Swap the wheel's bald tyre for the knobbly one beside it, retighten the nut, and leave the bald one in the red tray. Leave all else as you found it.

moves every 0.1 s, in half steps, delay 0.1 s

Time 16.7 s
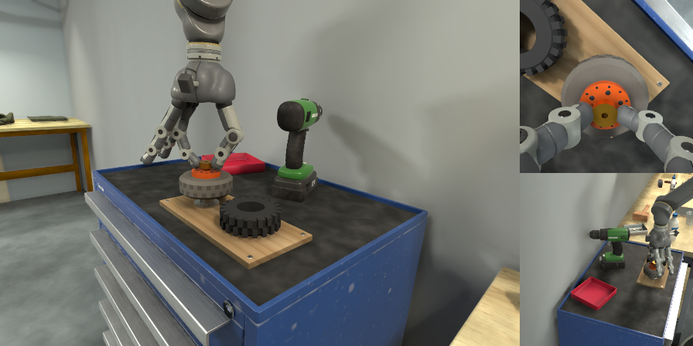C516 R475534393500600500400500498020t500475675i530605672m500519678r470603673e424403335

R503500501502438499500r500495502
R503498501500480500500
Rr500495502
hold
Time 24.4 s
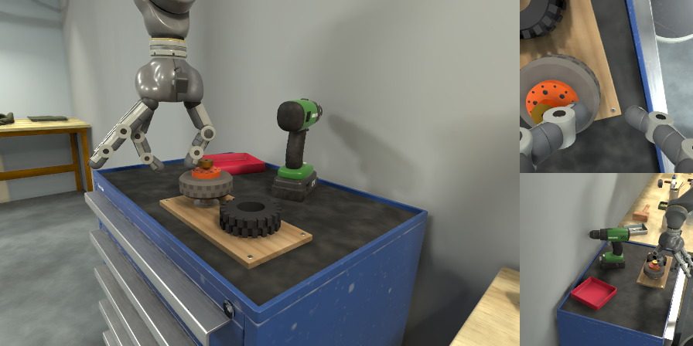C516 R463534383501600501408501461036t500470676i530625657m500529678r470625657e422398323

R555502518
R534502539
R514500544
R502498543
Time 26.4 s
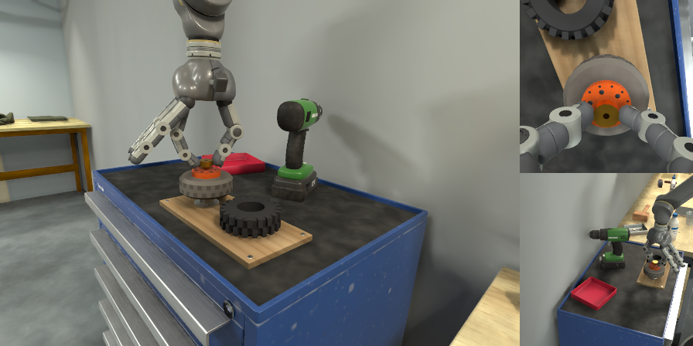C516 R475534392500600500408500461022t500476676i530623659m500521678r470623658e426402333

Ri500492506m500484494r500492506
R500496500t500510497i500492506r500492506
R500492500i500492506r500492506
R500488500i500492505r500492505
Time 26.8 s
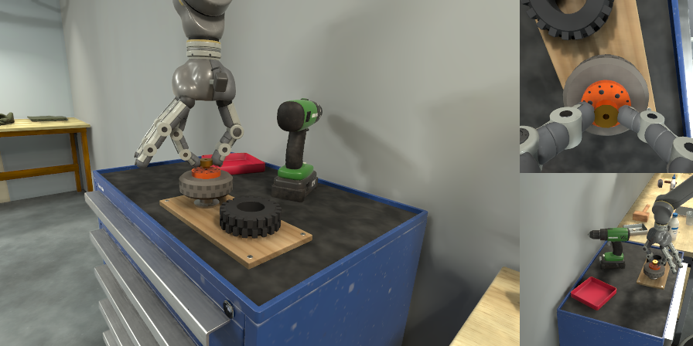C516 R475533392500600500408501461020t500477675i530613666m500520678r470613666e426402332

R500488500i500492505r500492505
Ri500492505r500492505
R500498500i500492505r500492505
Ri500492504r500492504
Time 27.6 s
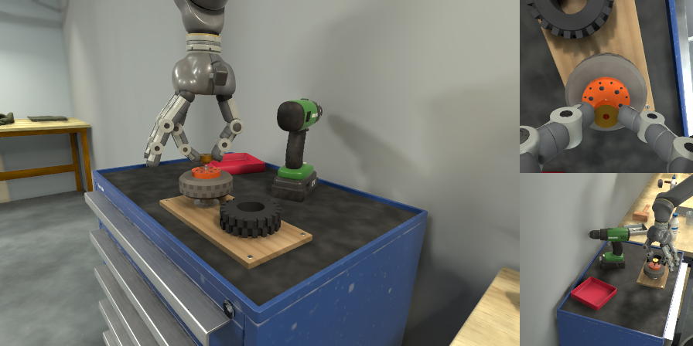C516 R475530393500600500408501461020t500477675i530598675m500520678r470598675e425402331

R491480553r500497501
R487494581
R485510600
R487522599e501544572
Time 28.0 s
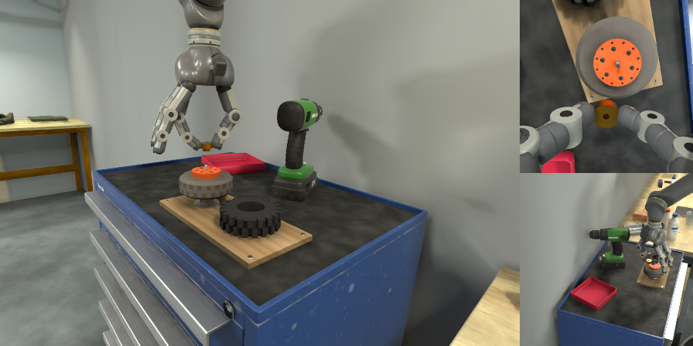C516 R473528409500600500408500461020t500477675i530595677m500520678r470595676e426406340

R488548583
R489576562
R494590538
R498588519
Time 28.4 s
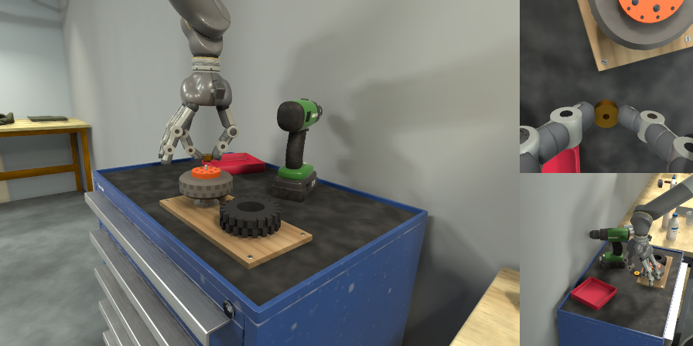C516 R471543424500600499408500461020t500477675i530595677m500520678r470595676e428418355

R501570506e526528523
R500548500e526518512
R502524499
hold
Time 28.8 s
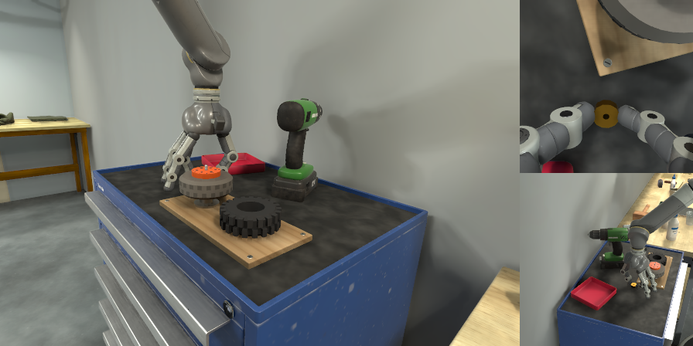C516 R471554425500600500408500461020t500477675i530595677m500520678r470595676e432422359

hold
hold
hold
hold
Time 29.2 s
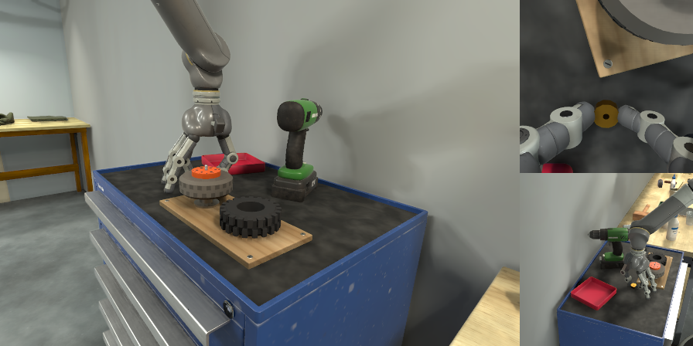C516 R471554425500600500408501461020t500477675i530595677m500520678r470595676e432422359

R499502498t500505499m500492498
Rt500499500m500499500
R500502500t500499500m500501500
R500498500t500497500m500503500
R500484500t500497500m500504500
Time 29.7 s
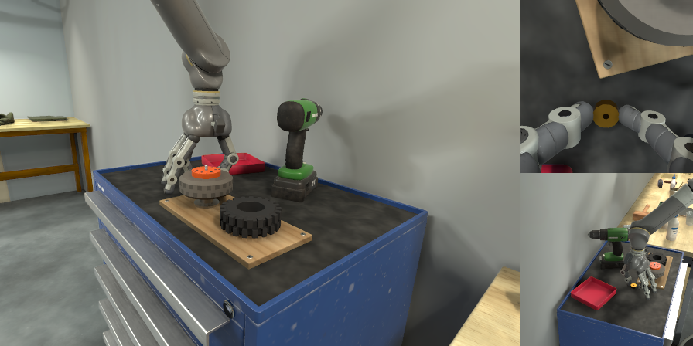C516 R471554425500600500408500461025t500474676i530595677m500523678r470595676e432422359

R499464498t500492500i500509496m500508500r500509496
R501438493i500517491r500517491
R502420486i500518489m500506500r500517490
R505414463i500514491r500516489
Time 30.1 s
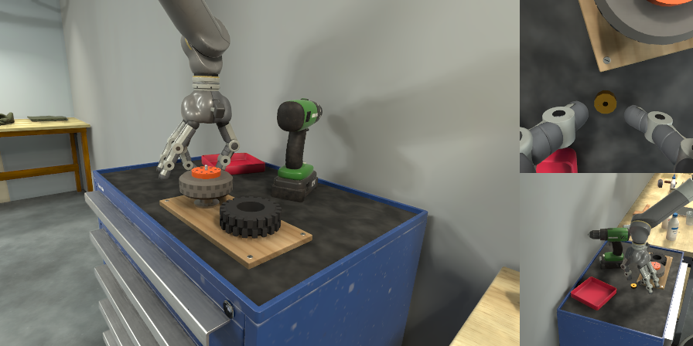C516 R471540422501600501408501461040t500468676i530611668m500530678r470610668e430416353

R509422438i500512491r500515489
R511450415t500499500i500511491
R512478399r500507494
R512496399
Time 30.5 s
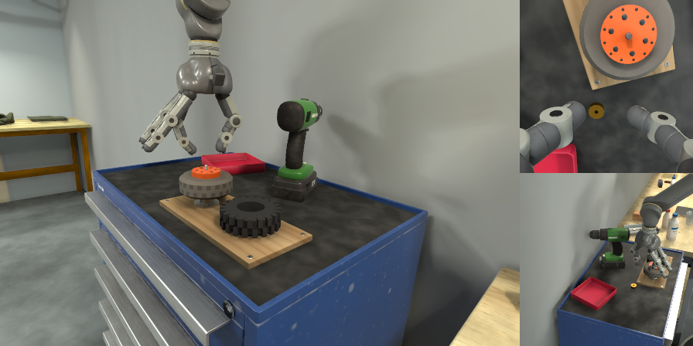C516 R473531406501600501408501461041t500467676i530619662m500531678r470623658e428405337

R510504409
R508520441i500505496e497492484
R504532476
R501524497i500505496
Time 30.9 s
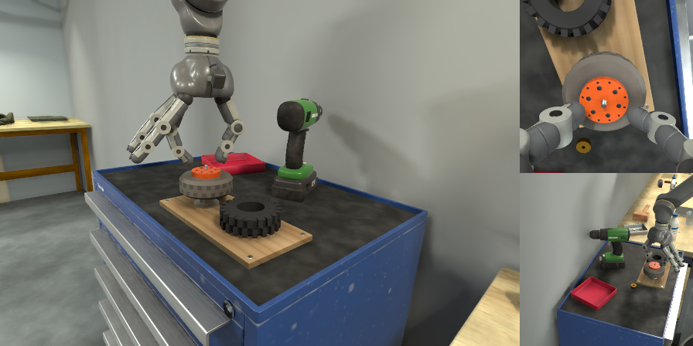C516 R474535392500600501408500461042t500467676i530623659m500531678r470624657e427402332

R500508500
hold
hold
Rt500504500m500496500
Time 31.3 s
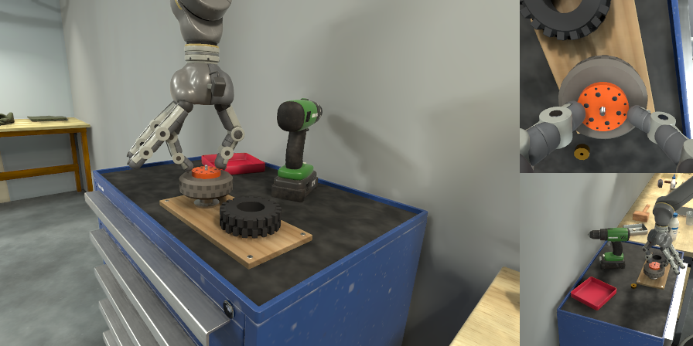C516 R474535392500600500408500461042t500467676i530623659m500531678r470624657e428403332

Rt500512500m500488500
Rt500512500m500488500
Rt500512500m500488500
R500502500t500505498i500501499m500492497
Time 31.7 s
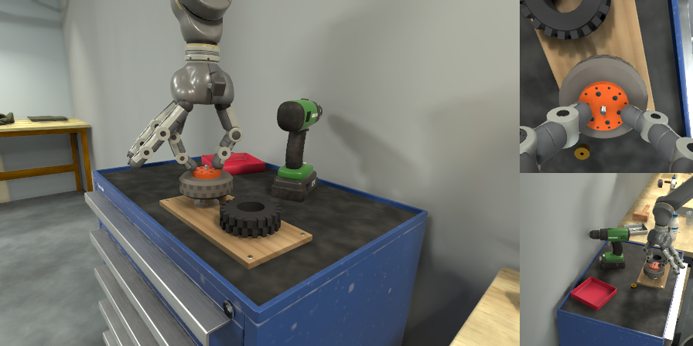C516 R475535392500600500408501461028t500474677i530623659m500525679r470624657e427402332

Rt500515494i500498501m500476490r500496504
Rt500525488i500495504m500462480r500493506
Rt500529487i500492506m500457477r500493506
Ri500493505r500492506
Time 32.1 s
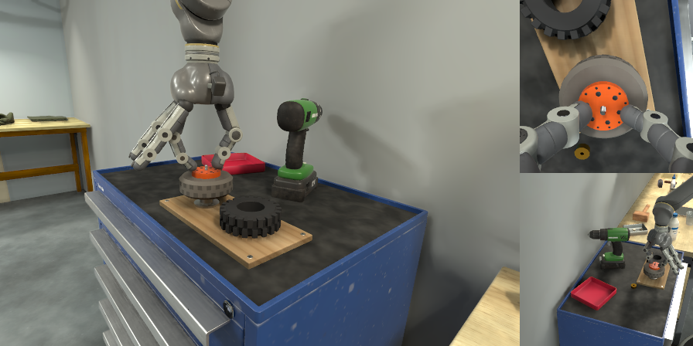C516 R475535392500600500408500461028t500473676i530614666m500524679r470619662e428402332

R500500500i500496503r500492506
R500496500i500499501r500492506
R500492500r500492505
R500490500i500501499r500492505
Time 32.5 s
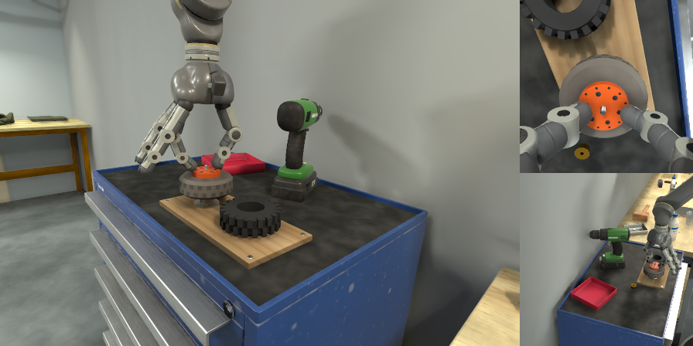C516 R475534392500600500408500461027t500474676i530609670m500524679r470608669e427402332

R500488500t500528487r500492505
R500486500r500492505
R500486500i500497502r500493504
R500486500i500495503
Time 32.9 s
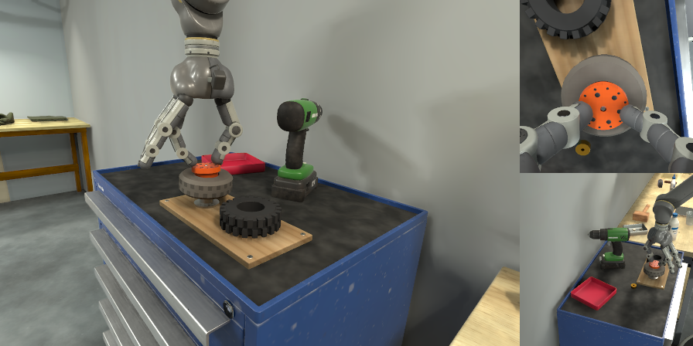C516 R474531392500600500408501461000t500486672i530607671m500503670r470600675e427402330

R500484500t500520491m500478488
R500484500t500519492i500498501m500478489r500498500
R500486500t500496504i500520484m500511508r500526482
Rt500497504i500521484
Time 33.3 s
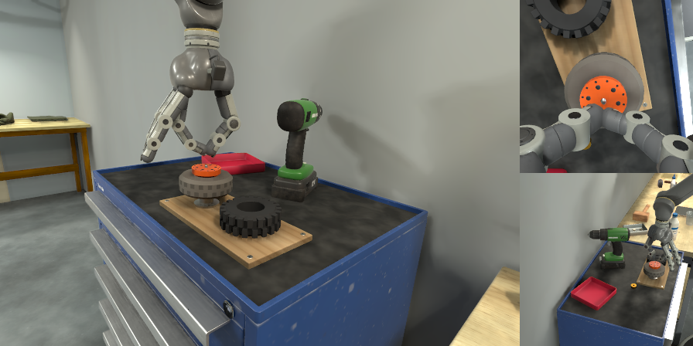C516 R474528392501600500408501461000t500485674i530613666m500506674r470610668e426401329

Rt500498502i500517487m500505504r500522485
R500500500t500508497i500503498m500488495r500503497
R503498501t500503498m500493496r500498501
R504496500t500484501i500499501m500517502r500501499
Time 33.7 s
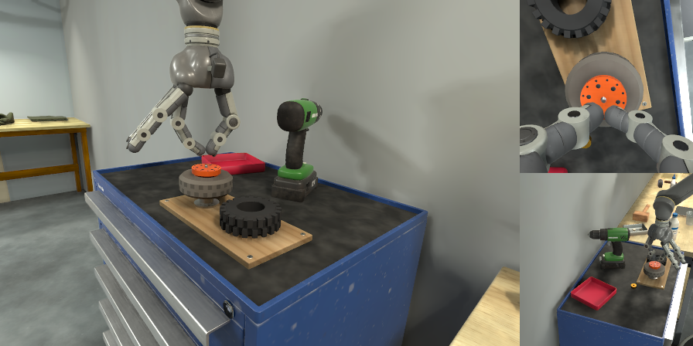C516 R475528392500600500408501461000t500486674i530622659m500506675r470619662e426401329

Rt500471503i500503498m500538504r500505496
Rt500467502m500541503r500509492
Rt500474500i500502498r500505496
hold
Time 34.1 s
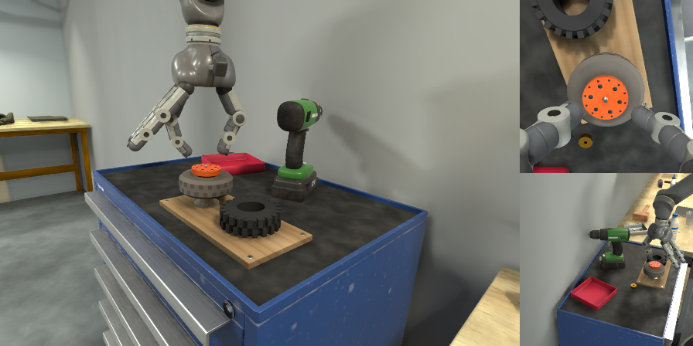C516 R475528392500600500408500461065t500457676i530623659m500545678r470624657e426401329

Ri500502498
Rt500496500i500504496
Rr500502498
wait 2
R500522500t500505500i500503497m500495500r500502498
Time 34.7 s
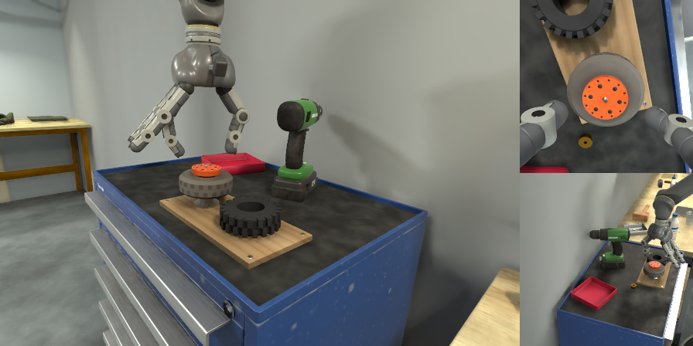C516 R475528392500600500408500461078t500449676i530622660m500549678r470623659e426401329

R500542500
R500544500m500495500
R501530502t500505500m500495500
R500516500t500505500m500495500
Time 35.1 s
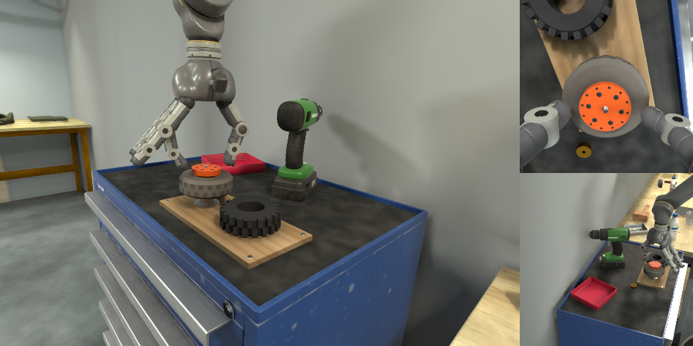C516 R475536392500600500408500461069t500453676i530621660m500545678r470622659e428403333

Rt500505500m500495500
Rt500505500m500495500
Rt500505500m500495500
Rt500505500m500495500
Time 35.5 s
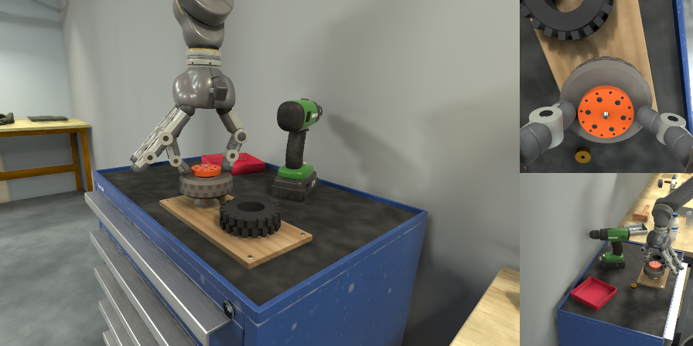C516 R475537392500600500408500461059t500458676i530621660m500540678r470622659e429403333

Rt500505500m500495500
Rt500505500m500495500
Rt500506500m500495500
Rt500502499m500497499
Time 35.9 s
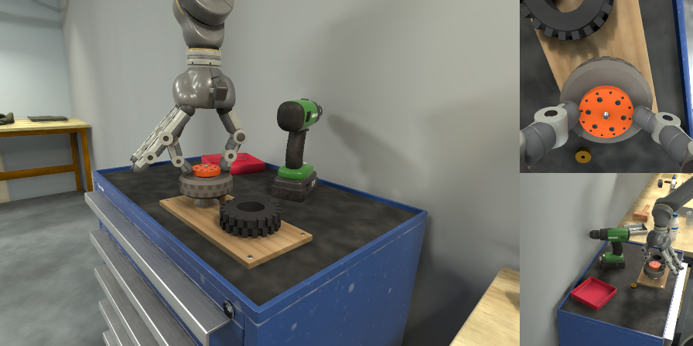C516 R475537392500600500408500461050t500462676i530621660m500535678r470622659e428403333

Rt500507498i500501499m500490497r500500499
Rt500511497i500497502m500482495r500496503
R500492500t500513497i500493505m500480495r500493506
R500484500t500513497i500493506r500493505
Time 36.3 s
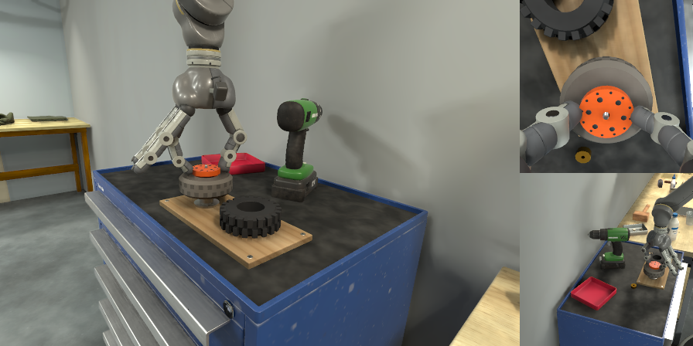C516 R475536392500600500408500461047t500464676i530615665m500533677r470615665e428403333

R500476500t500514497i500495503r500495504
R500470500i500498501r500496503
R498466501i500497502r500494504
R498470501t500513497i500493504r500497502
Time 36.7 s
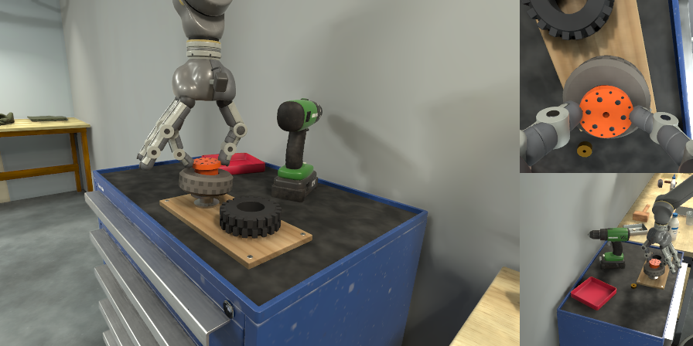C516 R475532392501600500408501461047t500464676i530609669m500534678r470611668e427401330

R499480498
Ri500496502r500499501
Ri500496502m500480495r500498501
Ri500496502
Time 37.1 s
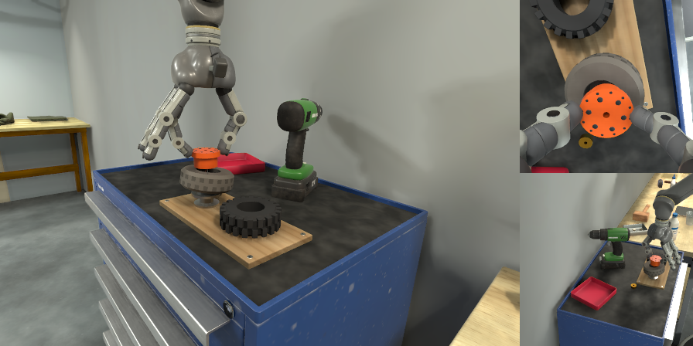C516 R475528392501600500408501461047t500464676i530603673m500534678r470608671e426401329

R498496501
R495478504i500496502r500498501
R485464511r500497502
R458472528
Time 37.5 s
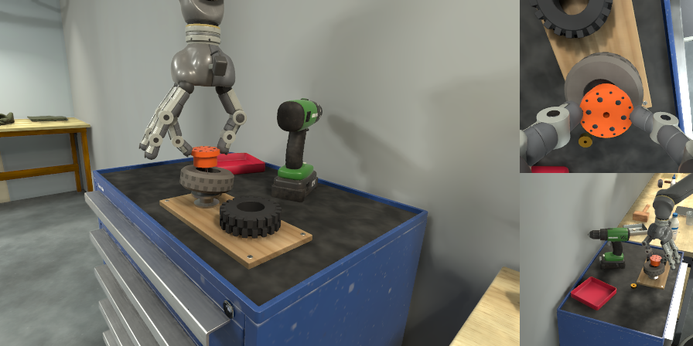C516 R474525393500600500408501461047t500464676i530598675m500534678r470605672e425400327

R432490547
R417510559
R419526558i500498500r500501499
R435552546
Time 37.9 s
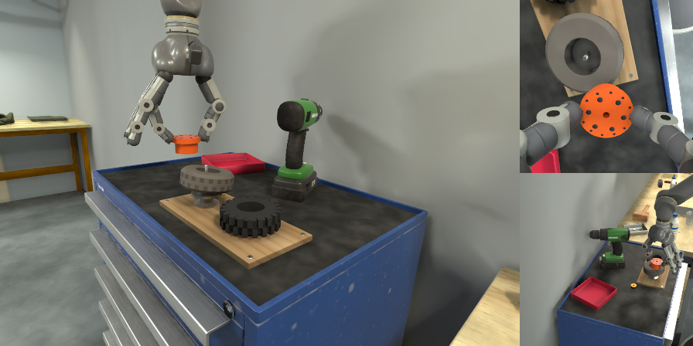C516 R457526405501600500408501461047t500464676i530597676m500534678r470602674e421401331

R454576533
R472588520501500502500i500499500r500498501
R487586510e503532554
R496570502
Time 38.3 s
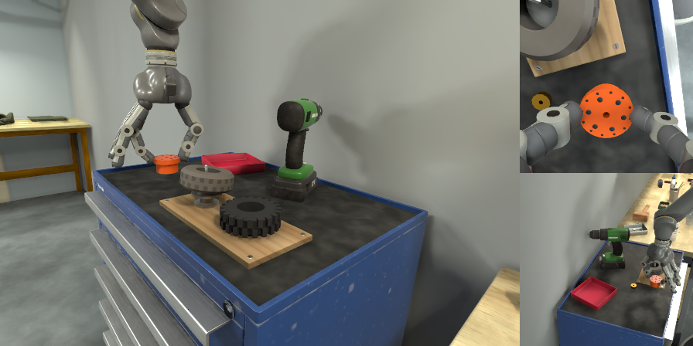C516 R450541410500600499408500461047t500464676i530595676m500534678r470603673e421408344

R500548500
R502522499m500480494r500498501
R501506497
hold
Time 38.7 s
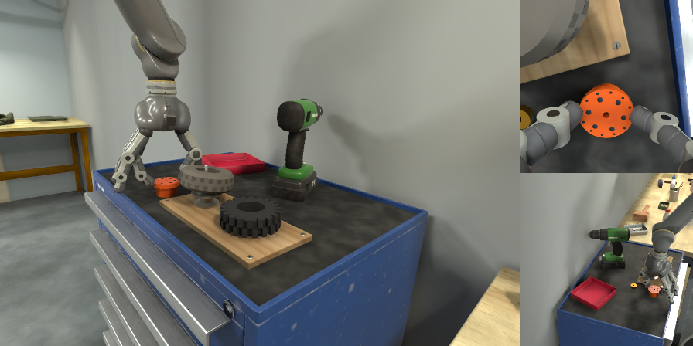C516 R450550411500600500408500461046t500464676i530594676m500534678r470600674e422410347

hold
R502502499t500510498m500485496r500499500
R502504499t500503499m500495499
Rt500499500m500501500r500501500
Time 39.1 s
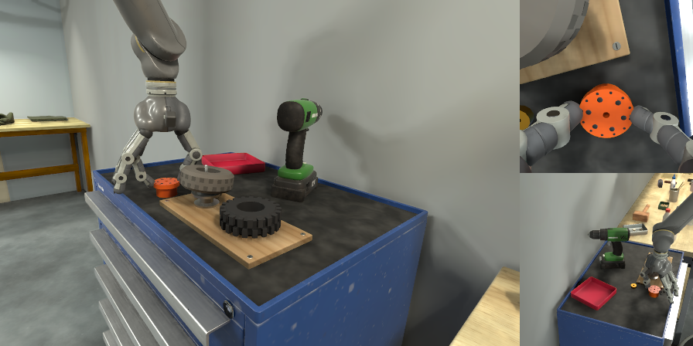C516 R450550410500600500408500461047t500464676i530594676m500534678r470599675e422410347

R500500500t500498500m500502500
R500486500t500497500m500503500
R500466500t500496500m500504500
R505442496500508500500t500488500i500514493m500511500r500510493
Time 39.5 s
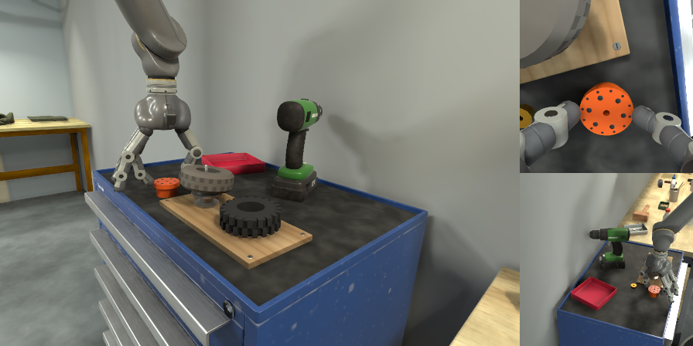C516 R450545410500600500408500462055t500460676i530595676m500538678r470601674e422409345

R515430489500516500500t500481500i500520489m500519500r500516489
R535434475498522501500t500475500m500525500r500514491
R557448460498524501500t500475500i500517488m500525500r500514489
R570472452500524500500t500481500r500510492
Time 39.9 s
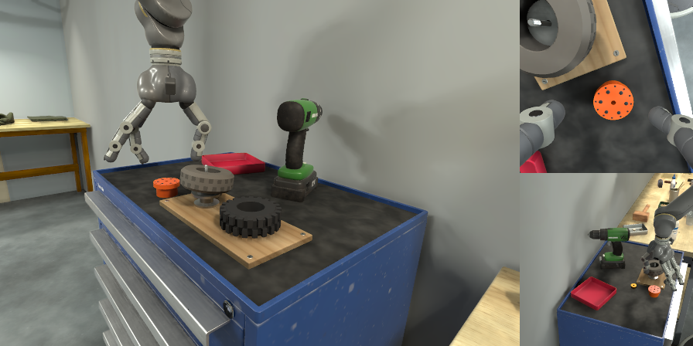C516 R457533405500600500403500476100t500438676i530615665m500562678r470618663e421403336

R574490446500524500500i500509493r500505495
R569502450498522501500i500505496r500505496
R560512459497520499500r500505496
R540524472499514498500m500501500r500503497
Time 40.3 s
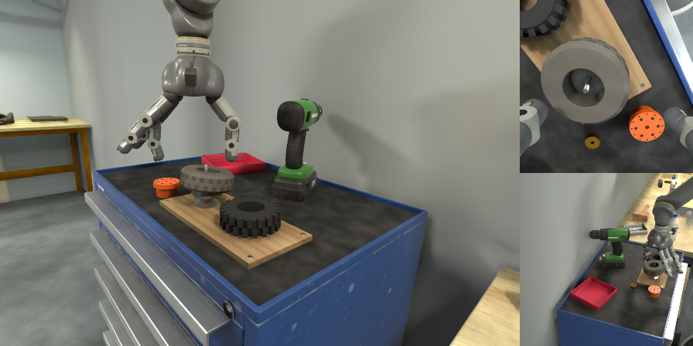C516 R474534393500600500400500494119t500428676i530624658m500570678r470622659e426402333

R516528488500510500500i500501499r500504496
R505518496r500502498
hold
hold
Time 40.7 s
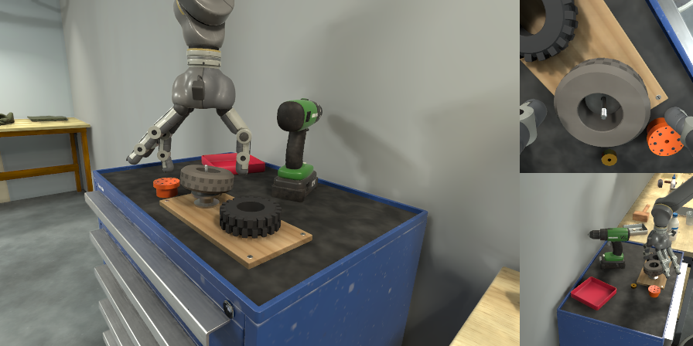C516 R475537392499600500400499497120t500427676i530624657m500571678r470624657e427403334

hold
R501514502t500505500m500496500
R500528500
R500528500m500496500
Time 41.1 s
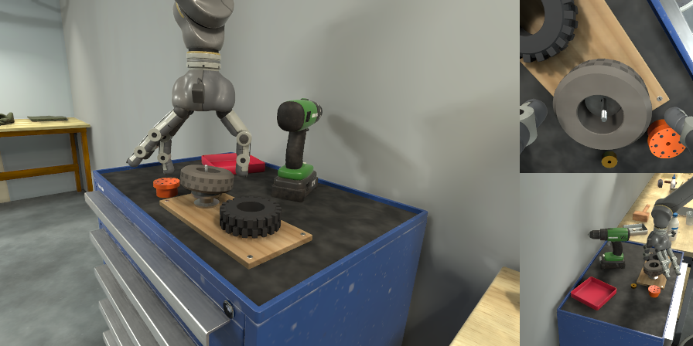C516 R475541392500600500400500497114t500431676i530624657m500568678r470625657e428404336

R500520500t500498500m500495500
R499512498
Rm500495500
Rm500495500
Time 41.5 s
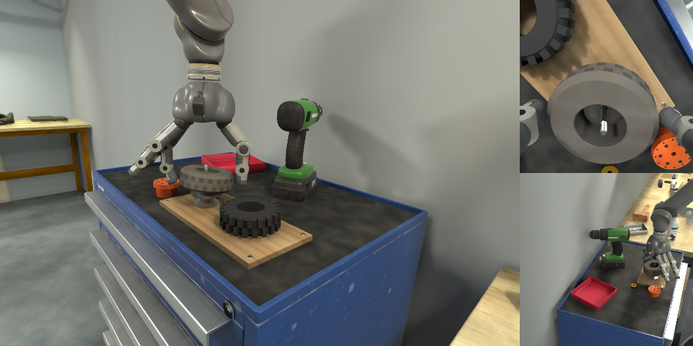C516 R475543392500600500400500497110t500428676i530624657m500561678r470625657e429406338

Rm500495500
Rm500495500
Rm500495500
Rm500495500
Rm500495500
Rt500506500i500499501m500496500r500499501
Rt500511501i500495504m500489500r500495504
Rt500516501i500493506m500481499r500493506
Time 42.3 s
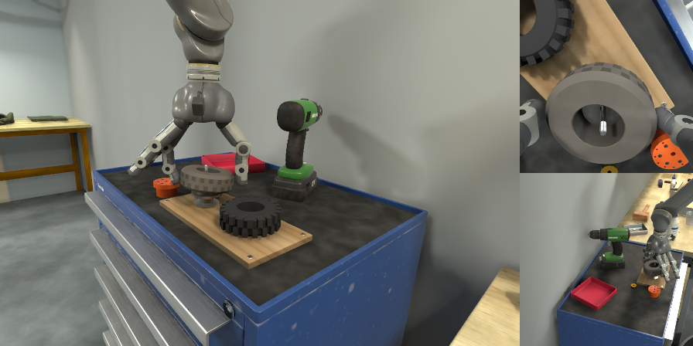C516 R475543392500600500400500497104t500430676i530624657m500556678r470624657e429405338

Rt500517501i500492506m500476498r500492506
Rt500515500i500492506m500475497r500492506
Rt500517500i500492506m500473497r500492506
Ri500492505r500492505
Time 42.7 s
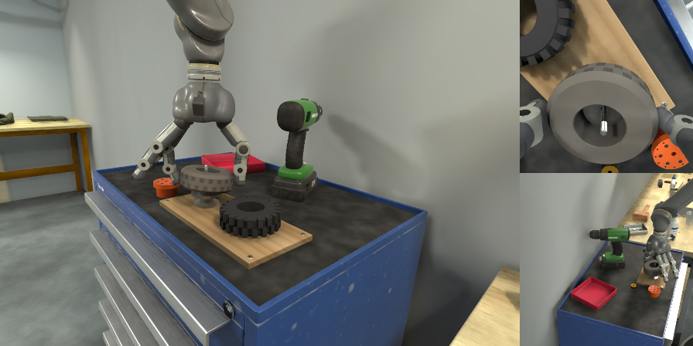C516 R475543392500600500400500497100t500434676i530614665m500556678r470614665e429405338

Ri500492505m500474497r500492505
Ri500492505r500492505
Ri500492505r500492505
R500496500i500492505r500492505
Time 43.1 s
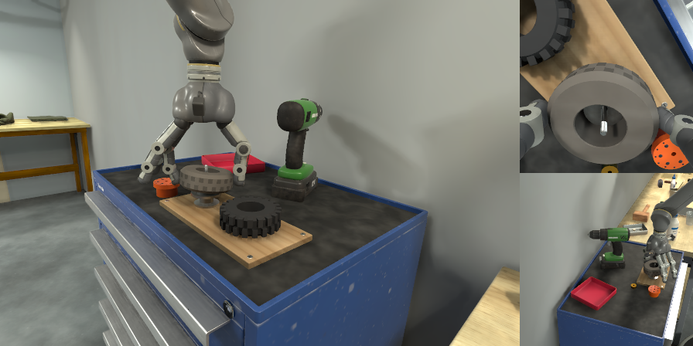C516 R475543392500600500400500497099t500434676i530604671m500556678r470604671e429405338

Ri500491504r500492504
R500494500
R500494500
R500494500i500498501r500497501
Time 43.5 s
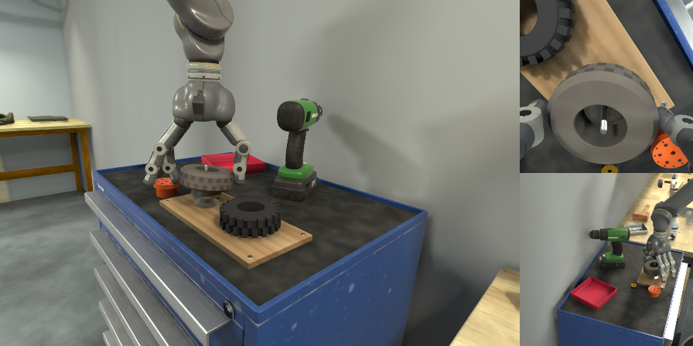C516 R475542392500600500400500497099t500434676i530595675m500557678r470597675e429405337

R500496500
R500496500
R500494500m500472497
R500494500
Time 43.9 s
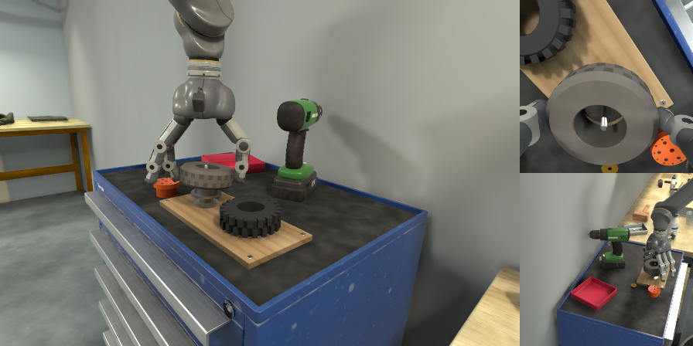C516 R475541392500600500400500497099t500434676i530594676m500556678r470595676e429405336

R500494500
R500494500
hold
R500496500
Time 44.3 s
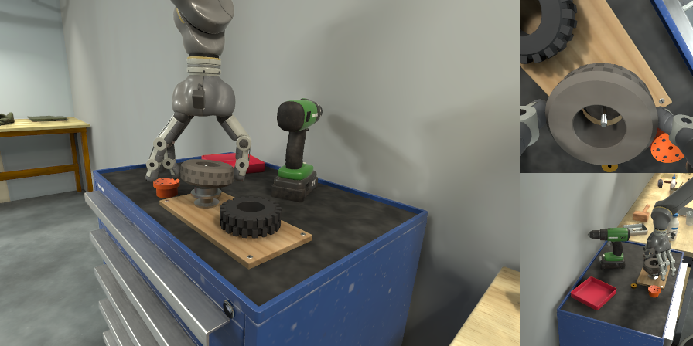C516 R475540392500600500400500497099t500433676i530594676m500555678r470595676e428404336

R500494500
R500490500
R500488500
R500478500e488494493
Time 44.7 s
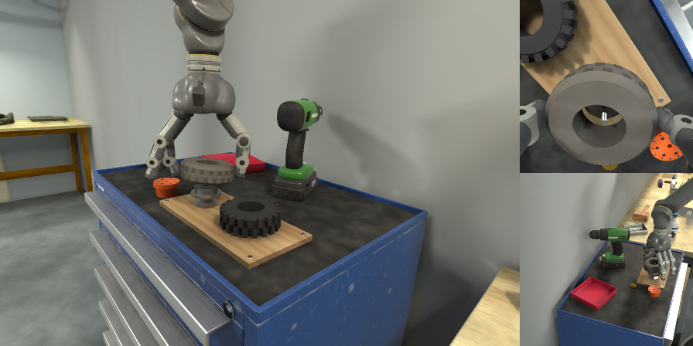C516 R475538392500600500400500497099t500433676i530594676m500555678r470595676e428404335

R500470500
R498466501
R500466500
R500478500
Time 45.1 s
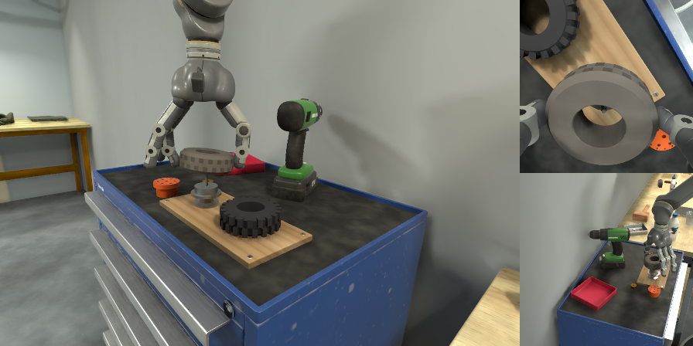C516 R475532393500600500400500497099t500433676i530594676m500555678r470595676e425402332

hold
R500500500
hold
R500496500
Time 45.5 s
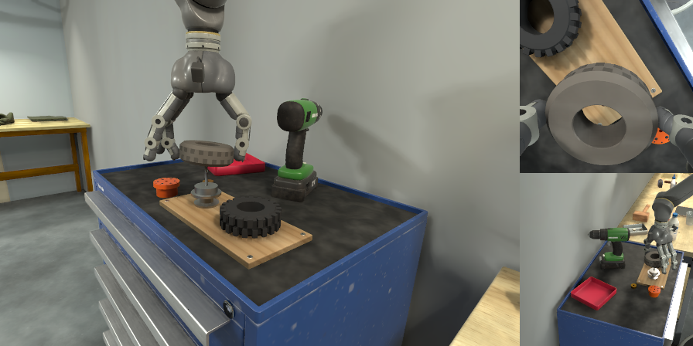C516 R475530393500600500400500497099t500433676i530594676m500555678r470595676e425402331

R500480504500502500500
R500464515500504500500
R501468546500508500500
R502482576500510500500
